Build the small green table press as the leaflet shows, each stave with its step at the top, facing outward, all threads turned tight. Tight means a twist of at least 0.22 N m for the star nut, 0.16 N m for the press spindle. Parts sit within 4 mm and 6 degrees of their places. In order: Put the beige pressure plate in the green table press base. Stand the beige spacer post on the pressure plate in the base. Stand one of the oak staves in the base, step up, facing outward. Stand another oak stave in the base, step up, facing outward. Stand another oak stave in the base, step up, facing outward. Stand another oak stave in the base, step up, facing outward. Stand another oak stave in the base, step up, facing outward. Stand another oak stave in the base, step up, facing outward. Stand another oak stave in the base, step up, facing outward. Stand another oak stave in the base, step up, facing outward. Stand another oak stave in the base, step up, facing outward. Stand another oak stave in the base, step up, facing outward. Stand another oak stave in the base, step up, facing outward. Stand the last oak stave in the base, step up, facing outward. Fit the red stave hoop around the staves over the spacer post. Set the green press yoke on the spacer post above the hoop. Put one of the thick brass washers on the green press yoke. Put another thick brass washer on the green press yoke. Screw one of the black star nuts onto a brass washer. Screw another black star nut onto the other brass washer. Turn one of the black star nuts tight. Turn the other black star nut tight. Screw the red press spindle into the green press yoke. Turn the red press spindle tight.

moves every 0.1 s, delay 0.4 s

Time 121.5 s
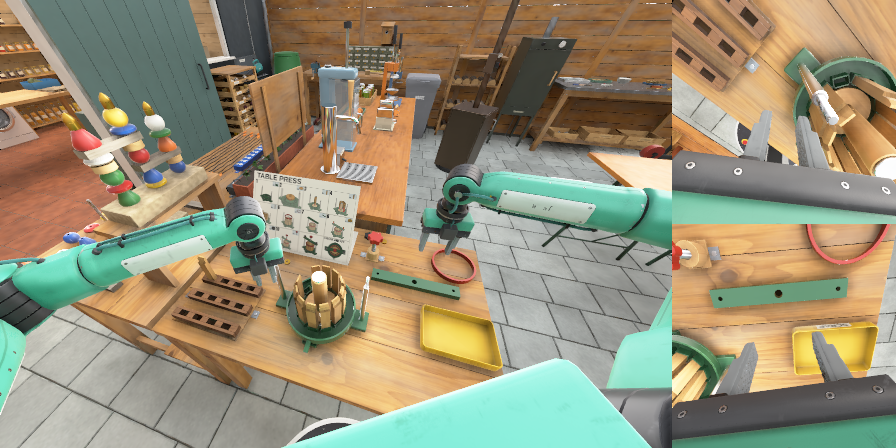C542 R568620356500600500598500482060e643554301 L450628336499600499595501531027e371578292

L462505519501482500503e491498490
L462504519501482500500e492498491
L462503518501482500500
L461502518501482500500
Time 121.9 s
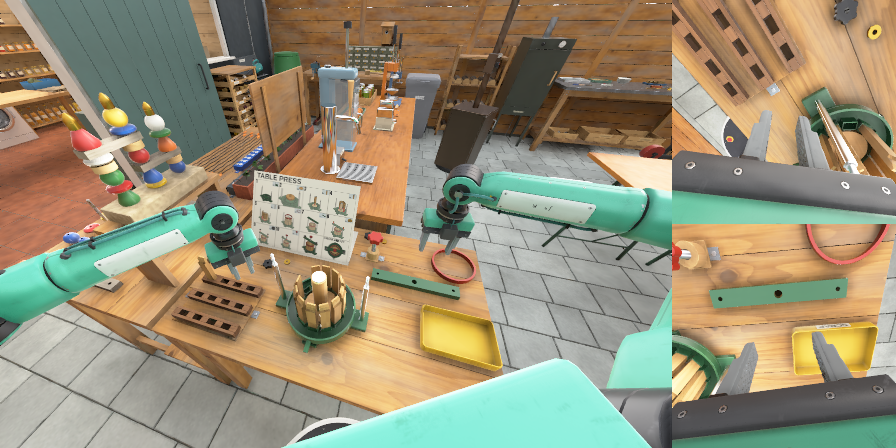C542 R568620356500600500598500482060e643554301 L433631343499600499583501555027e363578284

L461503517500482500500
L461504516500482500500
L462505516501483500500
L463506515501483500500
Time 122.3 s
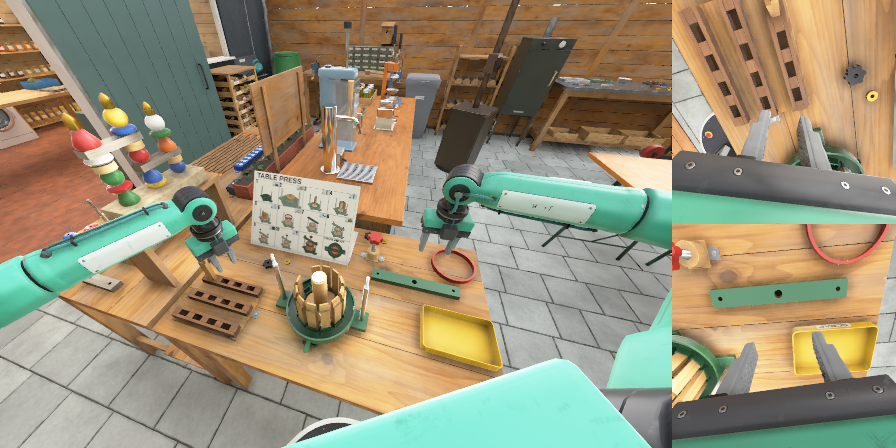C542 R568620356500600500598500482060e643554301 L417633352500600499565501576030e359577280

L466507513501484500500
L475507510501489500500
L484506506500493500500e501499501
L492503502
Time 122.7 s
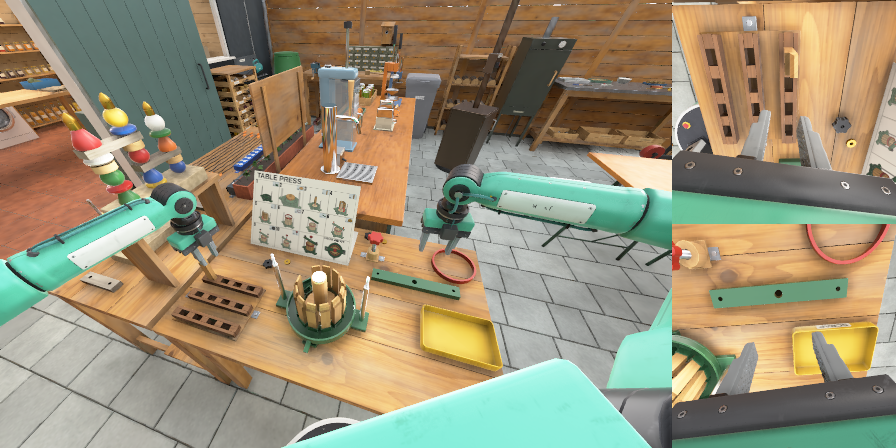C542 R568620356500600500598500482060e643554301 L401635359500600499543501590030e357578277

hold
hold
L500511500
L500523500501499500500
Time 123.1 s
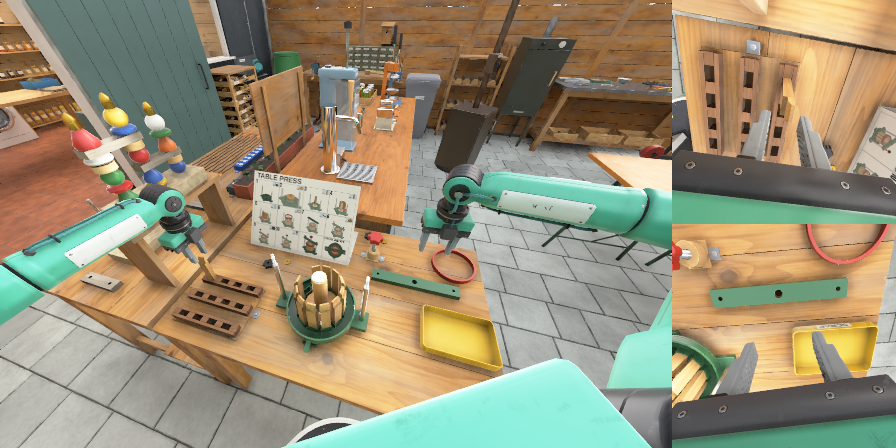C542 R568620356500600500598500482060e643554301 L391638363500600499529501596030e357578277

L500527500
L500521500
L500512499
L500504499
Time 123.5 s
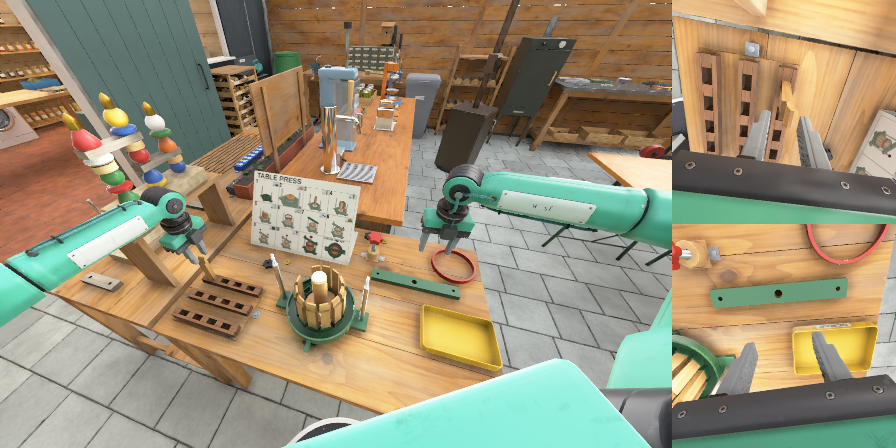C542 R568620356500600500598500482060e643554301 L391641364500600499529500596030e357579277

hold
L500500499
L500500499500500500476
hold
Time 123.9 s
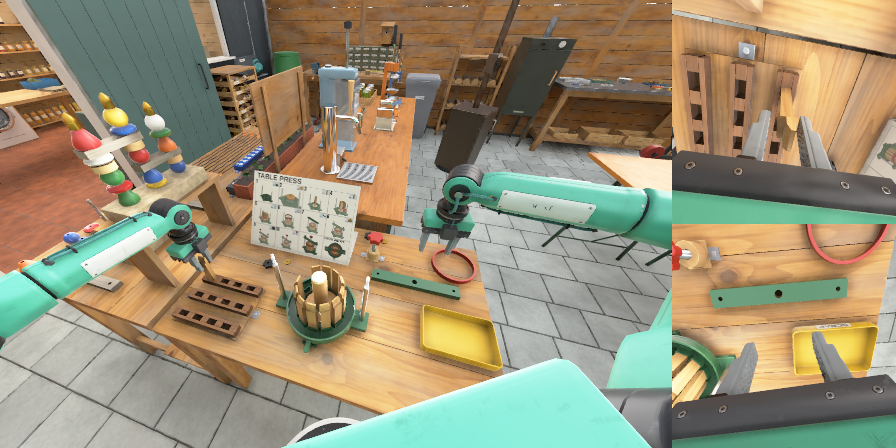C542 R568620356500600500598500482060e643554301 L391649364500600500528500596030e359583277

hold
hold
hold
hold
R505508505500502500500 L500486499
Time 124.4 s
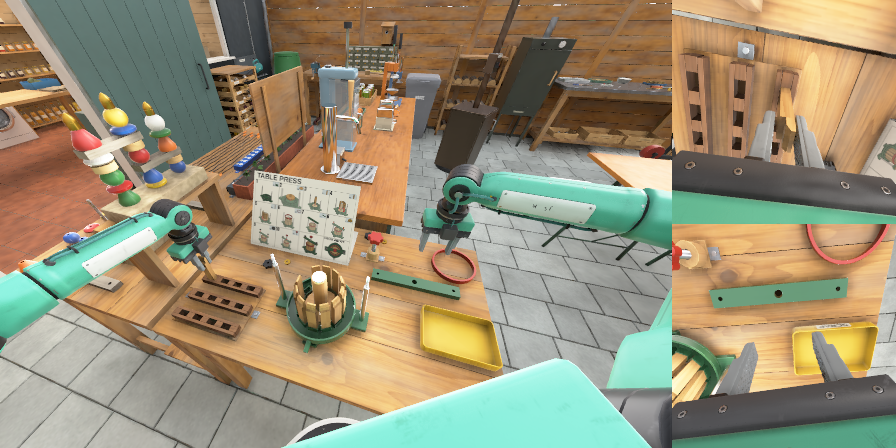C542 R568620356500600500598500482060e643554301 L391650364500600500528500596014e359583277

R510517513500505500495 L501475499500501500500
R516526520500507500500 L508475499500506500500
R519531524501508500491 L519482499500514500500
R521535526500509500500 L534486498500524501500e508493513
R521535527500509500492 L546488498500532501500e512493517
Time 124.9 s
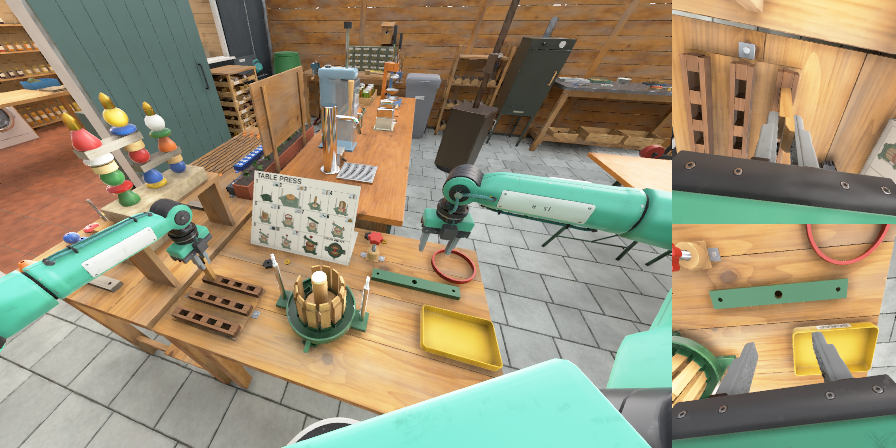C542 R569621357500600500598500480060e643554301 L391648364500600500528500596013e359583277

R521535527501509500500 L551491497500535500500e515496519
R521534526501510500492 L553492497500536500500
R521534526501510500500 L553493495500536500500
R520534527501509500500 L552493494500536500500
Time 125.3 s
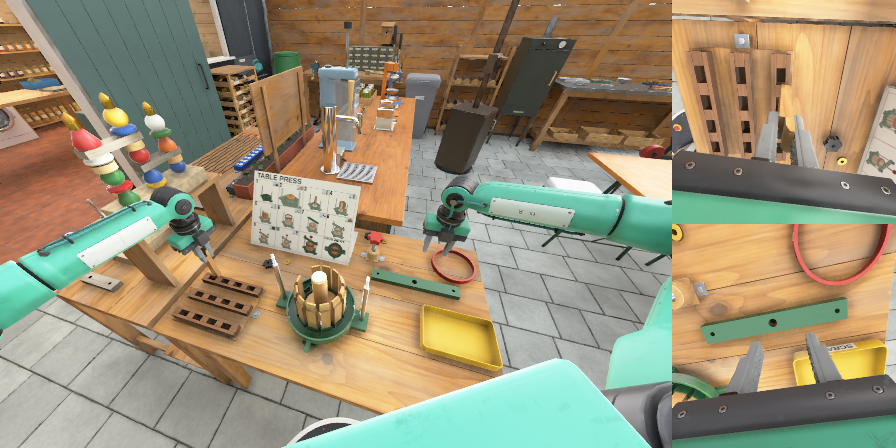C542 R577634367500600500595500469047e641557303 L399639364500600500547500588013e359579279

R519532525501508500500e484510519 L552495494500536500500
R517529522501507500500 L552496493500537500500
R512521517 L552499492500537500500
R508513510 L552501491500536500500e528499522
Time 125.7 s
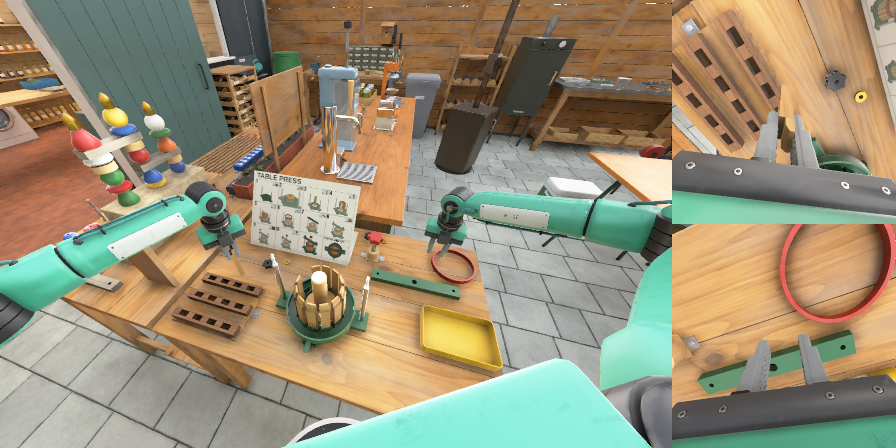C542 R586650379500600499590500456031e637561308 L422636363500600500586500552013e366578287

R503504504 L551502489500536500500e529499521
R500500500 L550501486500536500500e529500519
R499498499 L547502481500535500500e527502516
L541502478500532500500e522502512
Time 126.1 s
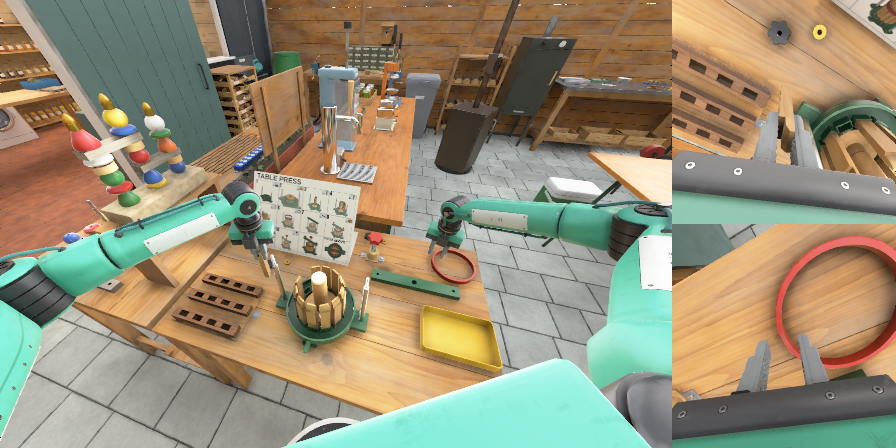C542 R593663389499600500585500448031e632566314 L444635360500600500600500499013e376578296

L530502481500524499500e516502508
L518501485500516499500
L507501491500508500500
L501500496500503500500
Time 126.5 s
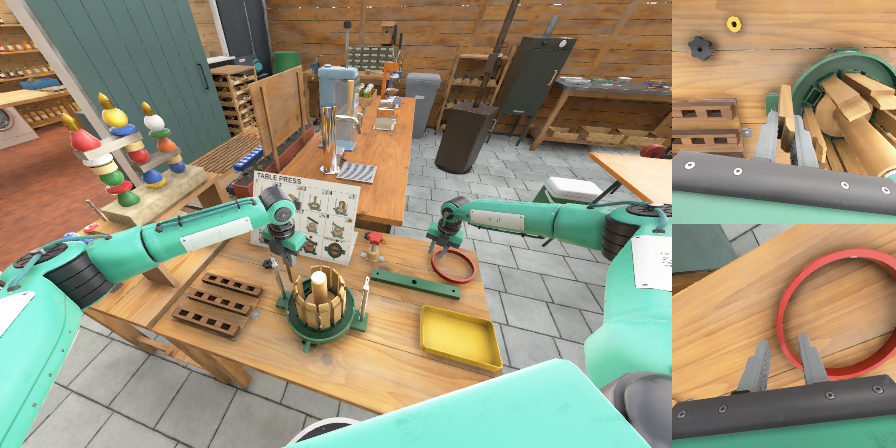C542 R594665390499600500585501448031e631567315 L466636355499600500585501448013e388578304

hold
hold
hold
hold
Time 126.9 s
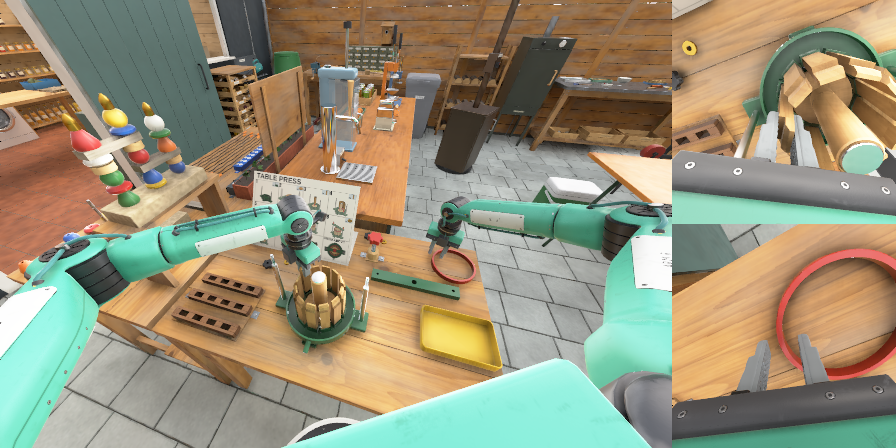C542 R594665390499600500585501448031e631567315 L475637349500600500569500428013e392578306

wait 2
L499498499
hold
L499499499
hold
L499502499
L498506500499500501500
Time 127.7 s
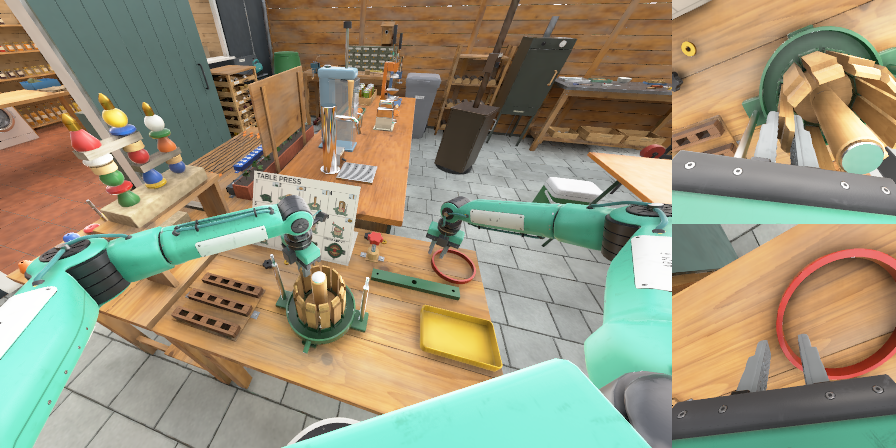C542 R594665390499600500585501448031e631567315 L475637349500600500568500427013e392578306

L498509500
L498510500
L499511499
L499512499
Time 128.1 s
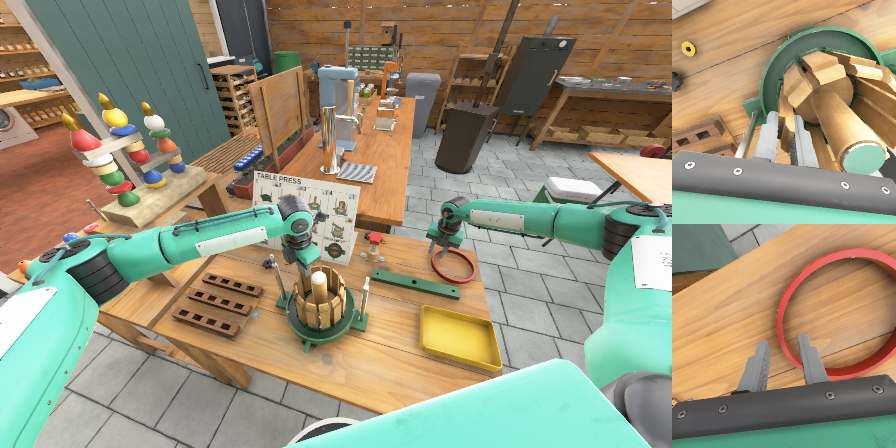C542 R594665390499600500585501448031e631567315 L475638349500600500568500427013e392578306

L500510499
hold
hold
hold
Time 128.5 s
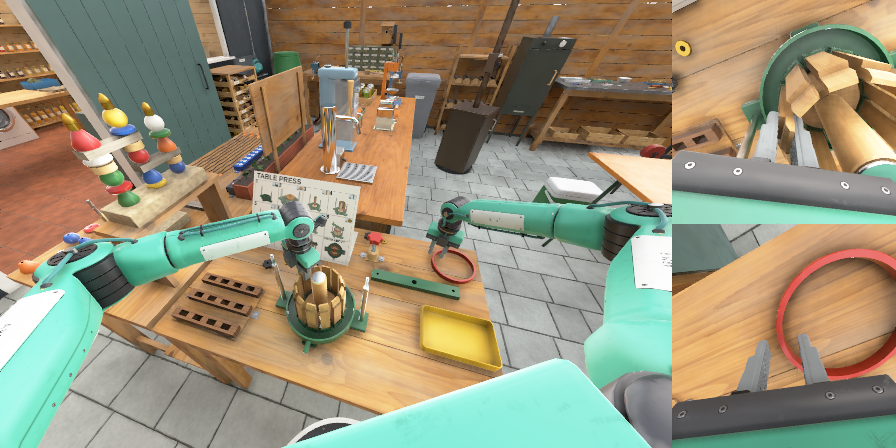C542 R594665390499600500585501448031e631567315 L475643349499600499568500427013e393581306

R498504501
R497509502
R498510501
R500507500
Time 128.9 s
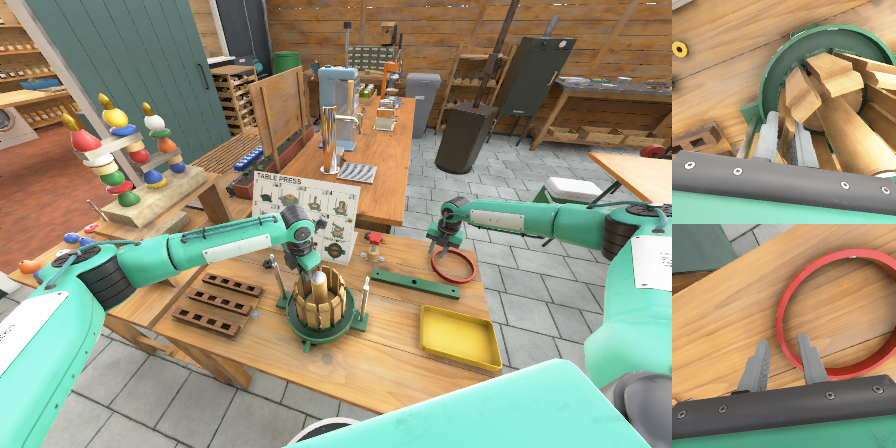C542 R594665390499600500585501448031e631567315 L475645349499600499568500427013e393582306

R499504499
R499502499
hold
hold
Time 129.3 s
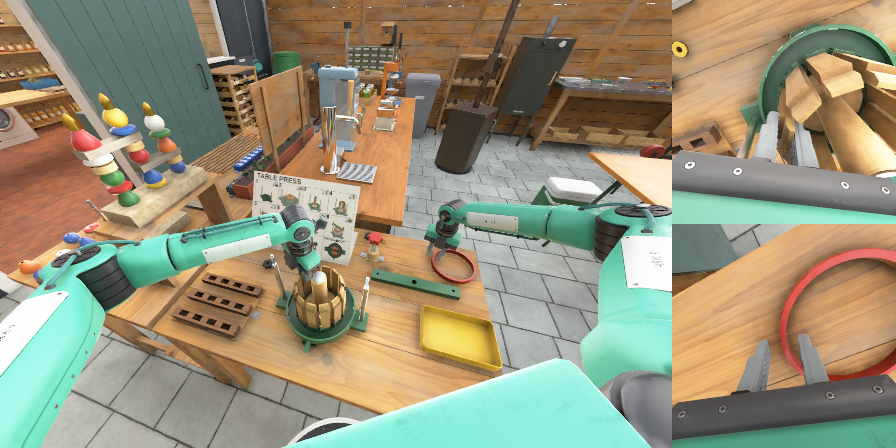C542 R594669391499600500585501448031e629568317 L475645349499600499568500427013e393582306

R499498499500500500469 L499501498500500500514
hold
hold
hold
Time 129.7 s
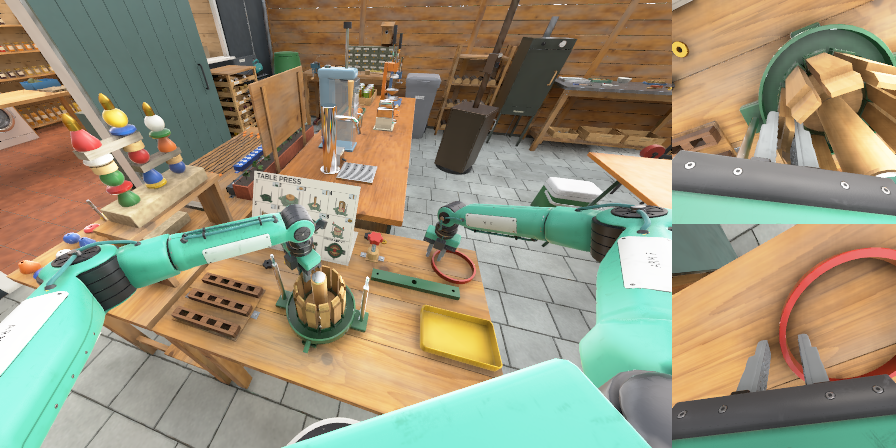C542 R594670391499600500585501448031e629569317 L475645349499600499568500427013e393582306

R499497498 L499496499
R497490498 L499486499
R492481498 L499475498
R479474496 L498472496
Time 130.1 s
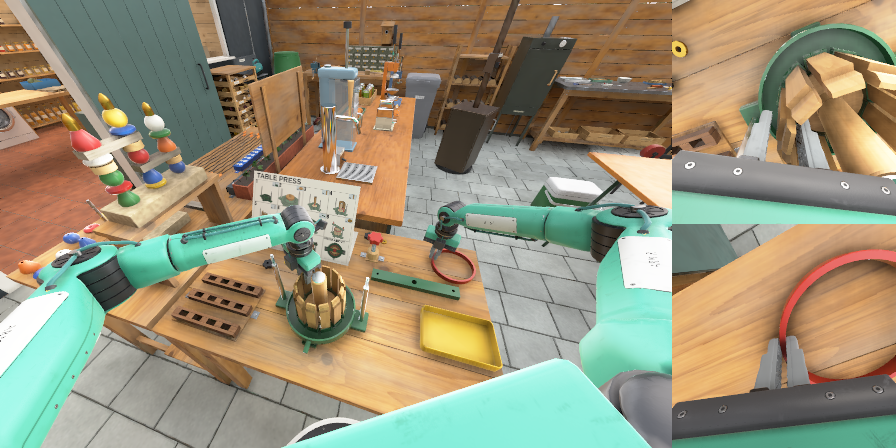C542 R593670391499600500585501448007e629569317 L475645349499600499568500427027e393582306

R467470493 L494475491
R459468491500501499500e492487509 L484481480e482489493
R456468491500502499500 L474484470
R454469490499503500500 L465488465
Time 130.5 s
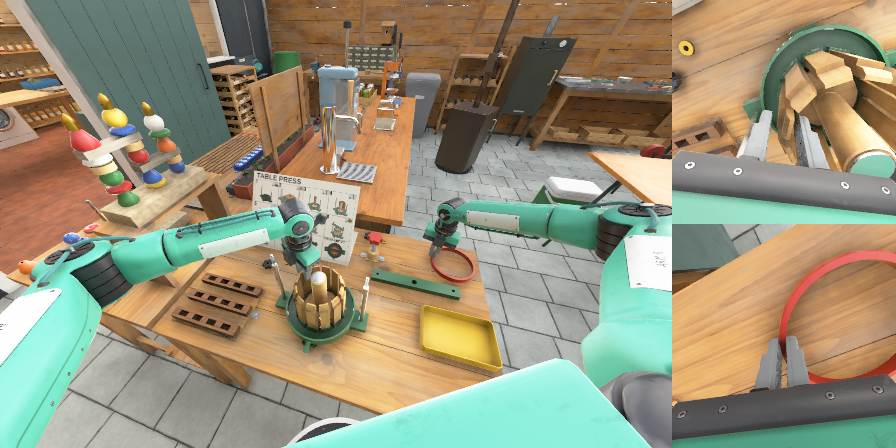C542 R591665390499600500585501448007e629568316 L474638349499600499568500427027e392580306

R453470489499503500500 L460493465
R453472489500503500500 L455498472500500500500
R453473489500503500500 L451502479
R454474488500504500500e479489517 L448504483500500499500e461496461
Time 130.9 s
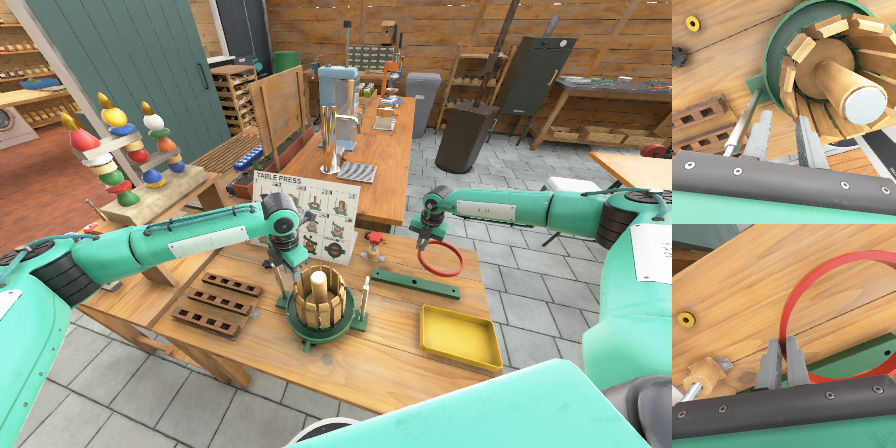C542 R574652387500600501584500446007e628562318 L467630340499600499569500427027e384575303

R453474487500504499500 L448503484
R452475486500503500500 L450500483
R452477486499503500500 L455499484
R453478486499503500500 L466499488
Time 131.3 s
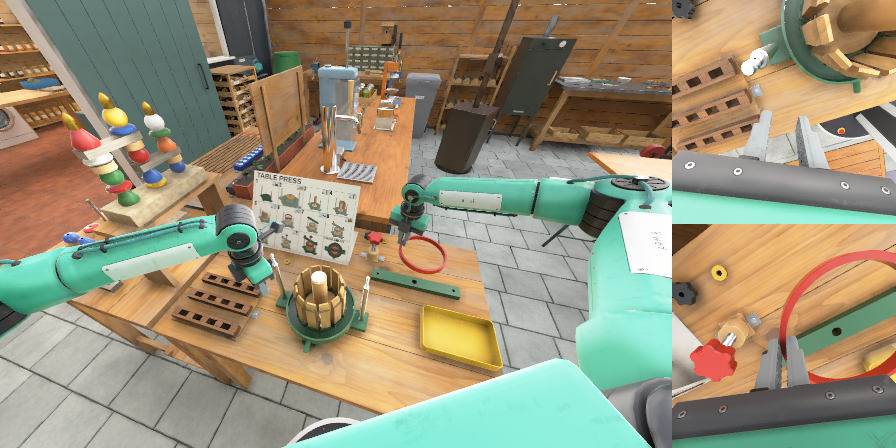C542 R554640383499600500581501441007e622559324 L447630329499600500568500427027e367574289

R452478485500503500500e468488518 L478499492
R452479483500503500500 L489499496
R453480483500504500500
R453481482500504500500
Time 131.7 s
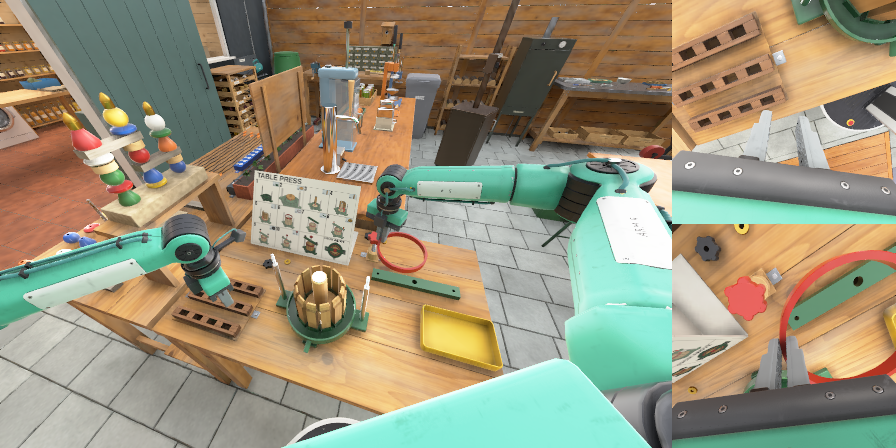C542 R534631378500600500578500437007e613554331 L427630323500600500569500427027e352572271

R453482481500503500500 L501499499501500500500
R453484479500503500500
R453487477500503500500e458493512
R453494475500503500500e459493510
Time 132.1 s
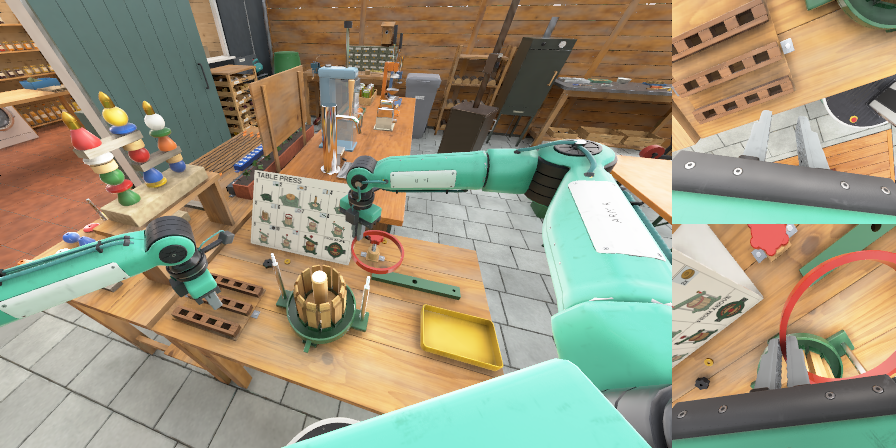C542 R513622371500600500574500433007e600549338 L423630322500600499569500427027e349571266

R455503474500503500500
R462515474500503500500
R470522477
R481522482
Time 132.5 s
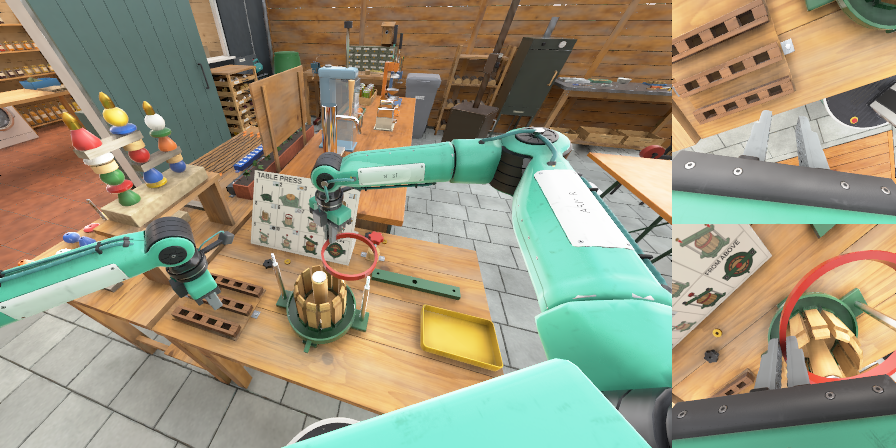C542 R492616363500600500571500429007e584546343 L423630322500600500569500427027e349572265

R489516489
R496507494
hold
hold
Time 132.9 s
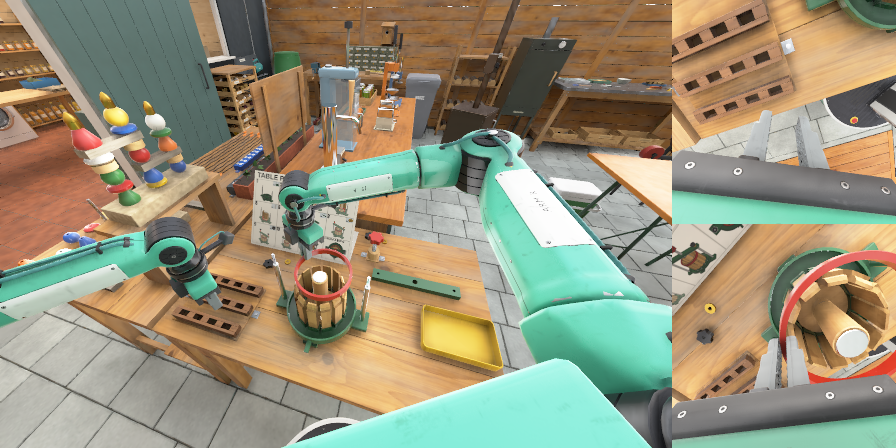C542 R477624353500600500568500427007e569548346 L423630322500600500569500427027e349572265

hold
hold
hold
R502500499 L503499500
R503500499
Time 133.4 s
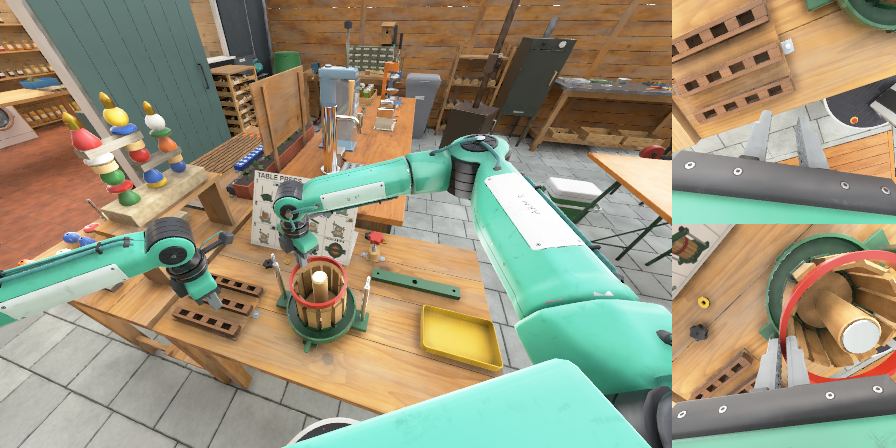C542 R474627351500600500568500427007e565551347 L423630322500600500569500427027e349572265

hold
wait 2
R501503500498500499500
R501507501497500498500
R502509501
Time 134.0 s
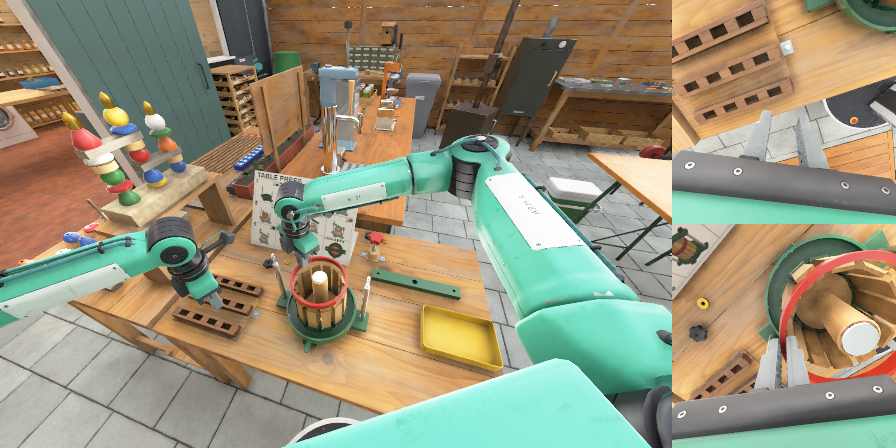C542 R475627351500600500568500427007e565551347 L424630322500600500569500427027e349572266

R501507500
R501506499
R501505498
R501503499
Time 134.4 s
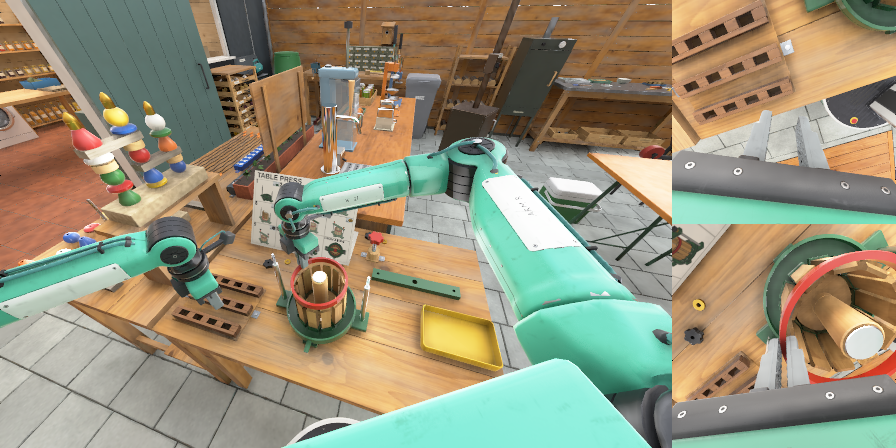C542 R475629351502600498568497427007e565552347 L424630322500600500569500427027e349572266

R501500499
hold
hold
R501499499500500500513
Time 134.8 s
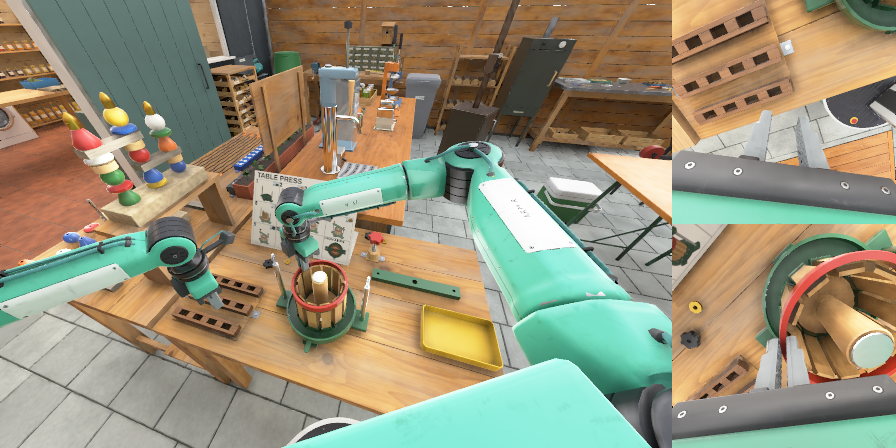C542 R475633351502600498568497427007e564554347 L424630322500600500569500427027e349572266

hold
hold
hold
R502498499
R506493500500502500500
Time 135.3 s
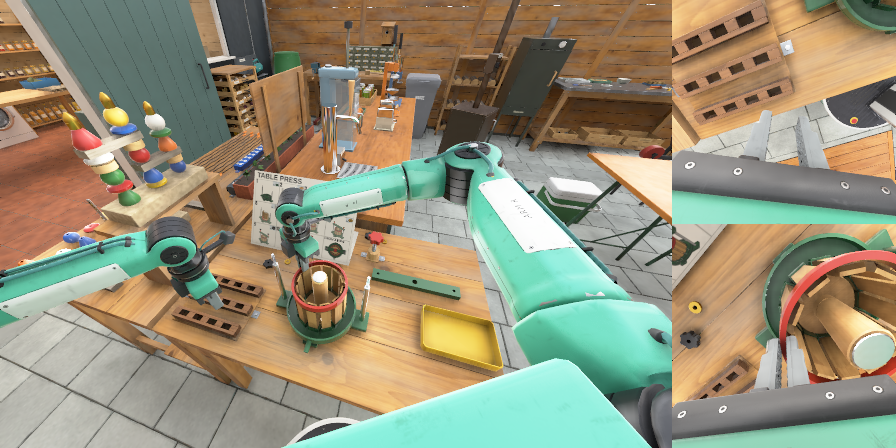C542 R475633351502600498568498427007e564554347 L424630322500600500569500427027e349572266

R514488502500505500500
R530489505500510500500
R545494508500514500507e541492494
R553499508501516500500
R555502507501517500509
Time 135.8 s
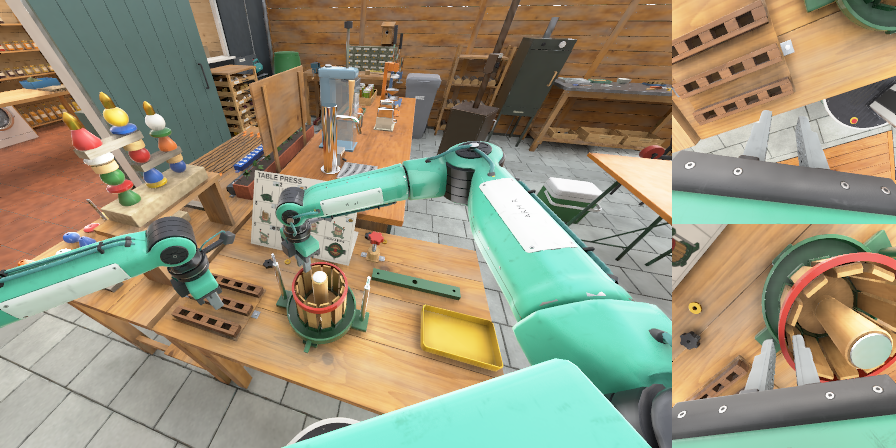C542 R476632351502600498568497426020e565554347 L424630322500600500569500427027e350572266

R556506507500518500500
R555510507500518500508
R554516505500518500500
R552520503500518500511e542508480
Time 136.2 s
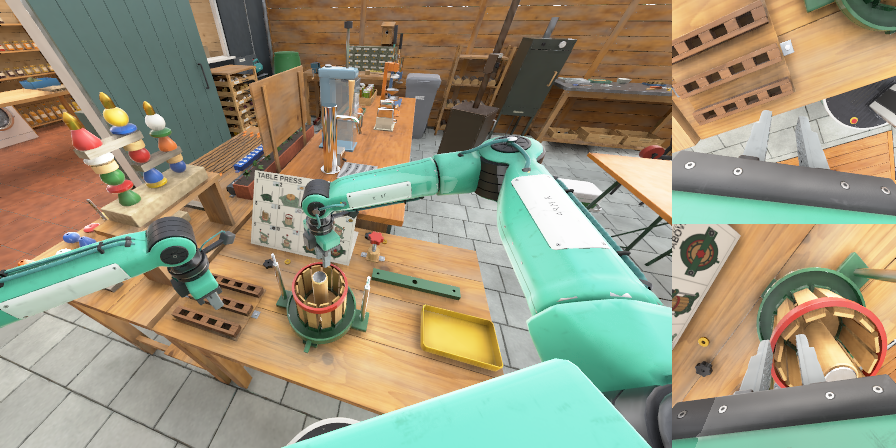C542 R492629354501600498553498415027e581550345 L424630322500600500569500427027e349572266

R549525502501518500500e537510480
R547528502501517499511e532512481
R547530503500517499500e529513481
R547529504501518500500e528511481
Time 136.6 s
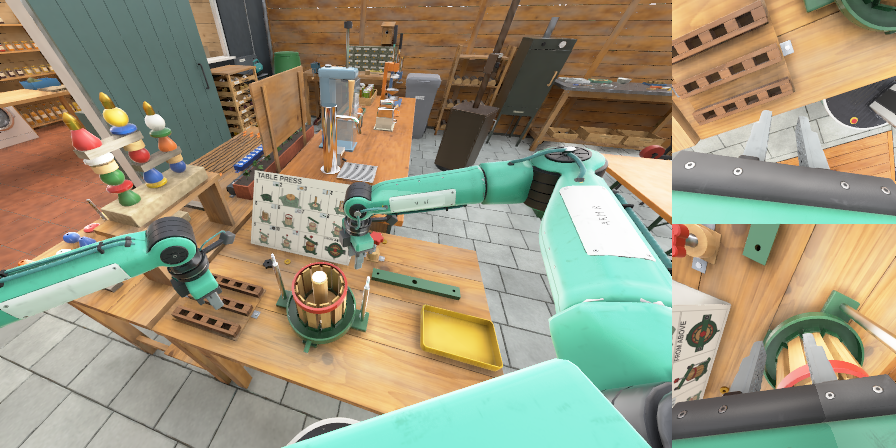C542 R516634358500600498528498404041e603553337 L424630322500600500569500427027e349572266

R548528504501518500500
R548526504501517500500
R547525503501515500500
R543524502500511500503
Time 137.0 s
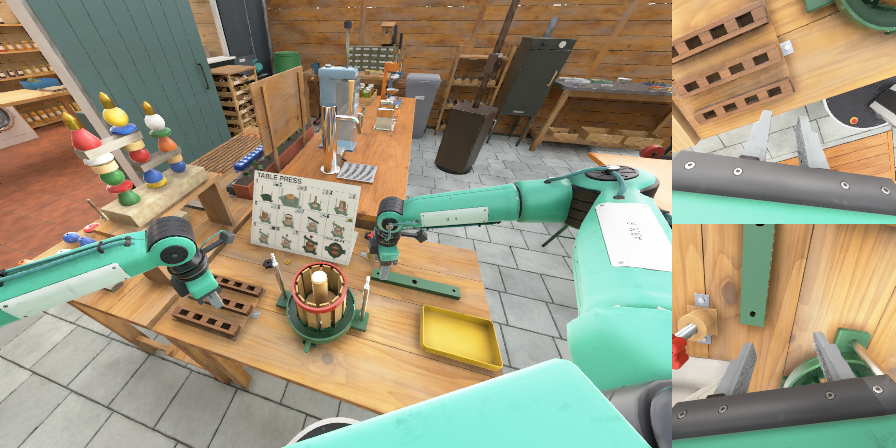C542 R536646359500600499502499400063e618558328 L423630322500600500569500427027e349572266

R533519501500506499500
R521513499
R510505499
hold
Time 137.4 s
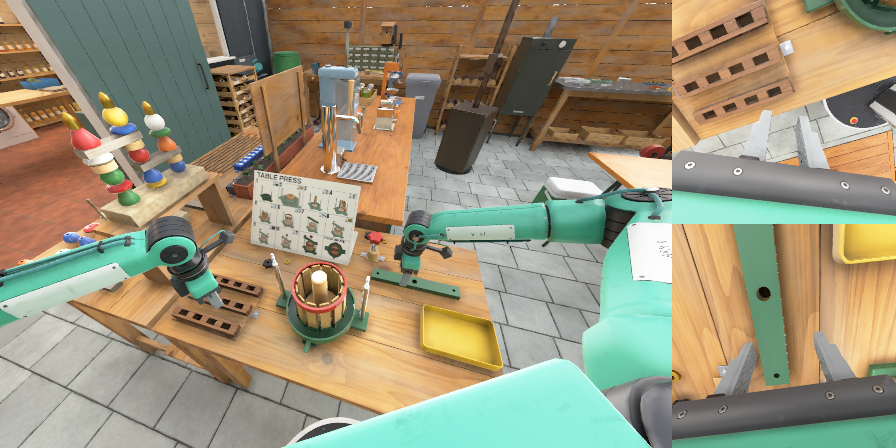C542 R557657361500600500477500403063e629562318 L423630322500600500569500427027e349572266

hold
hold
R499499499
hold
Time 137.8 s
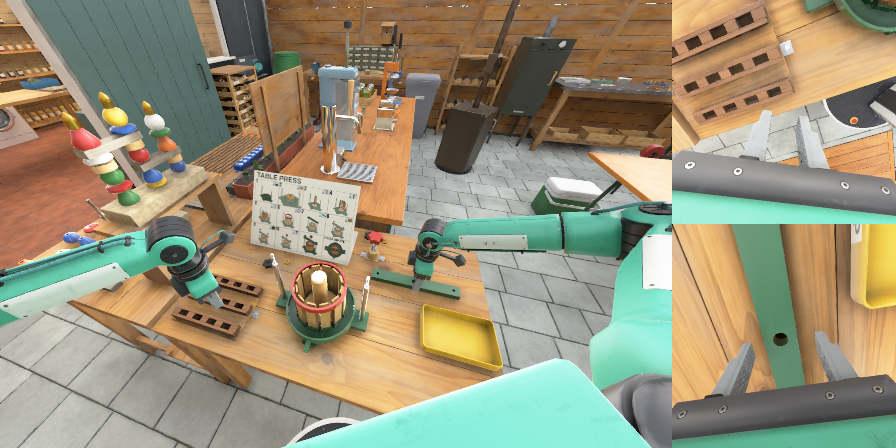C542 R567664361500600500472500404066e633564313 L423630322500600500569500427027e349572266

hold
hold
hold
R499499499
R498499499
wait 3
R501507501
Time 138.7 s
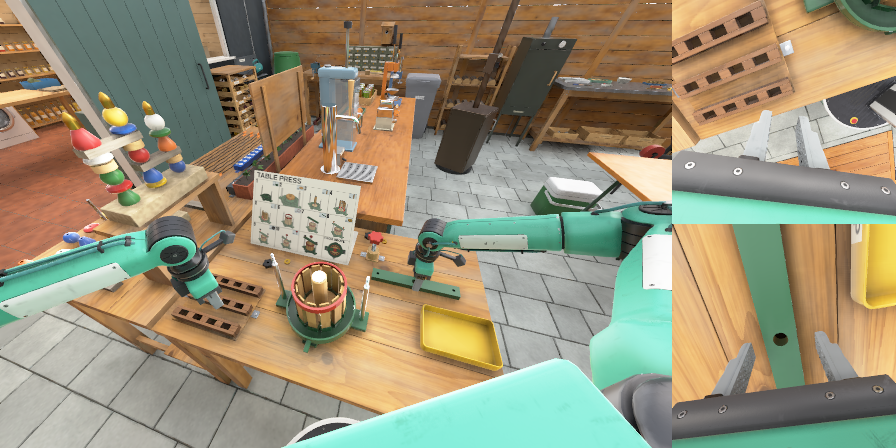C542 R567664361500600500472500404066e633564313 L423630322500600500569500427027e349572266

R501515503e494502507
R501516502
R500512501
R500508499
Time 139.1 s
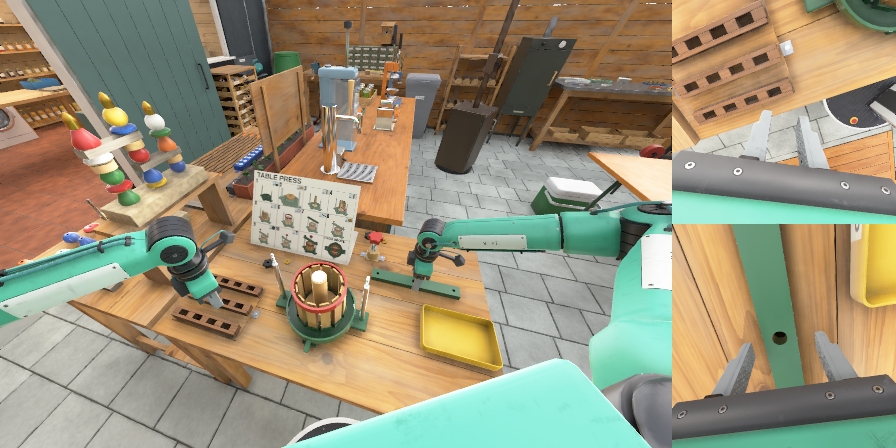C542 R567664361500600500472500404066e633564314 L423630322500600500569500427027e349572266

R500504499
hold
hold
R500499499500500500462
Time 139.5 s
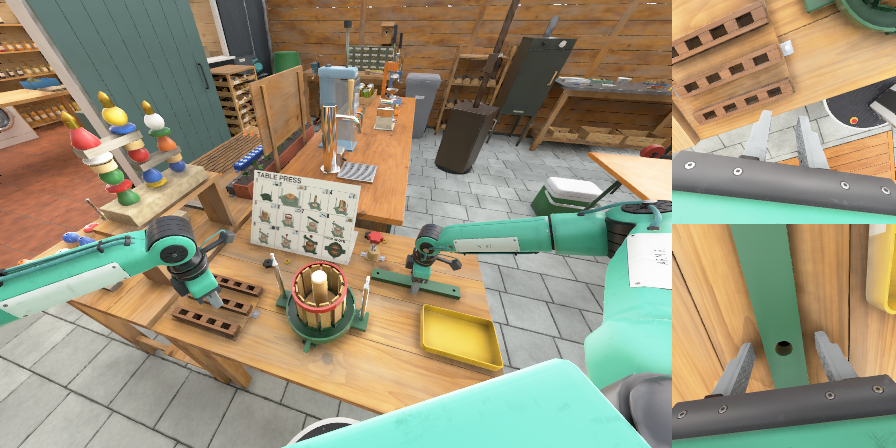C542 R567670362500600500472500404066e631565316 L423630322500600500569500427027e349572266

hold
hold
hold
hold
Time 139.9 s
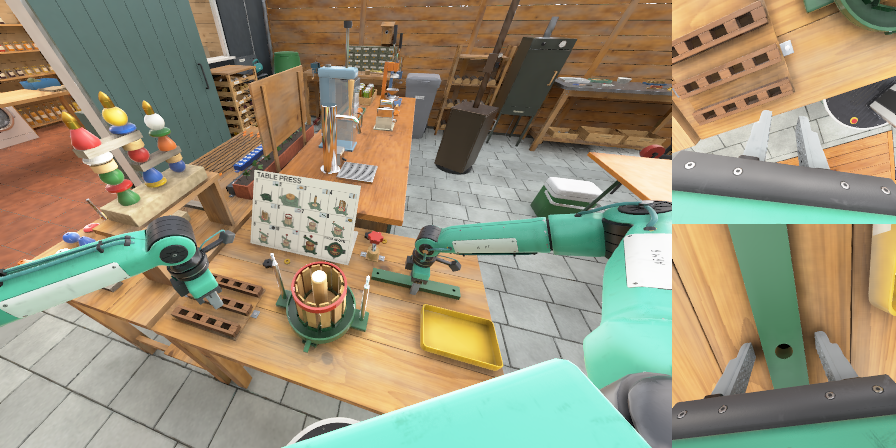C542 R567671362500600500472500404066e630566316 L423630322500600500569500427027e349571266

hold
R500497499
R498490498
R494479497
R484465495
R474456492
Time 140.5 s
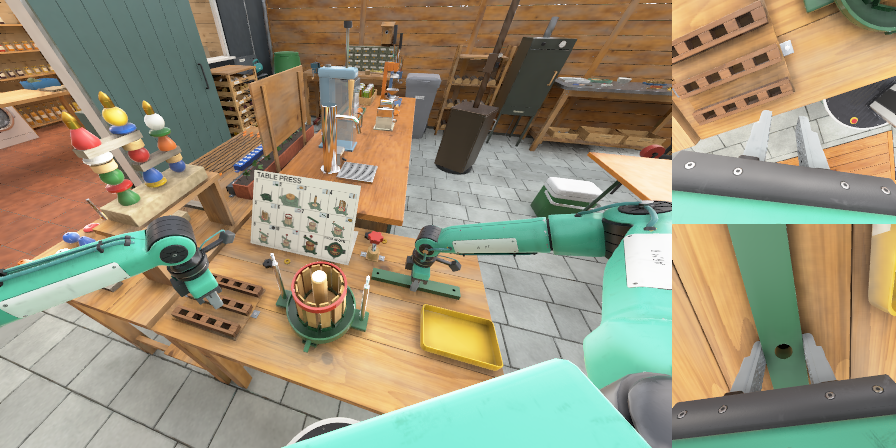C542 R567671362500600500472500404040e630566316 L423630322500600500569500427027e349572266

R466448490 L498499497500500500500
R463448490e490483511
R462451490e485484514
R462455489e484484515
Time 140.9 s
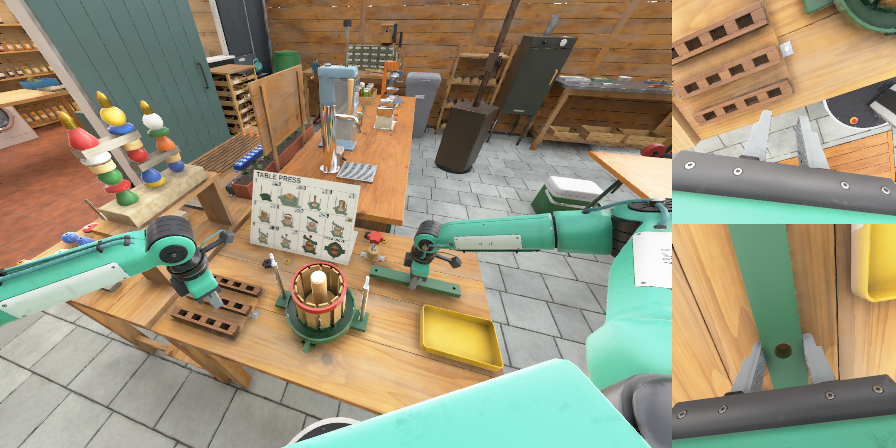C542 R563663360501600499472500404039e631564315 L423629322500600500569500427027e348571265

R461456489501500501500e482484516
R461457489e479484517
R460458489e475483519
R459460488e471483520
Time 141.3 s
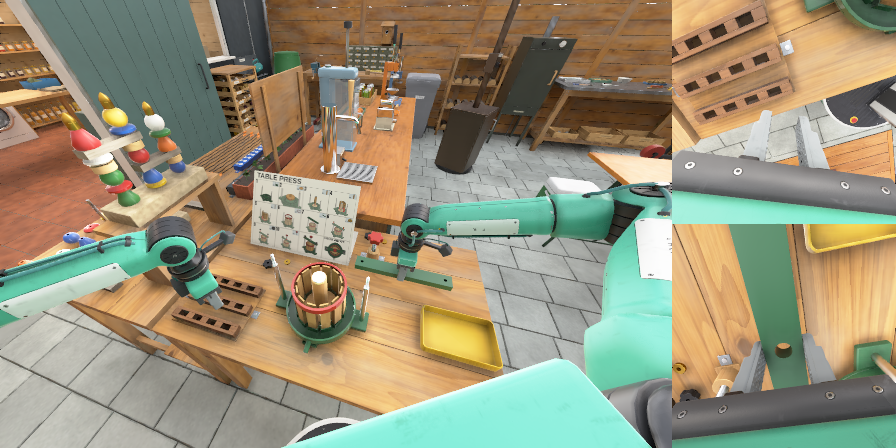C542 R548646356501600499472500404040e628559319 L423630322500600500569500427027e349572266

R457461489
R456463489
R456464489
R456466489
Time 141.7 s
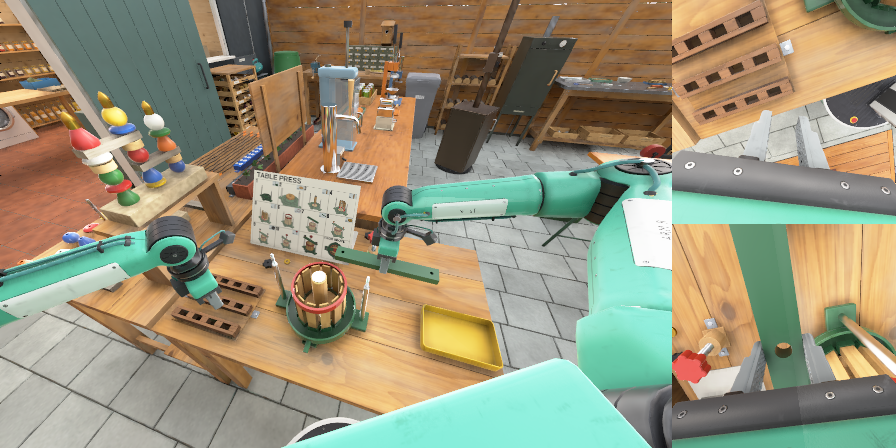C542 R532630352500600500471500404040e620552326 L423630322500600500569500427027e349572266

R455469487500500500500e459484517
R454472485e455485516
R455479483e455489514
R460487480e459494511
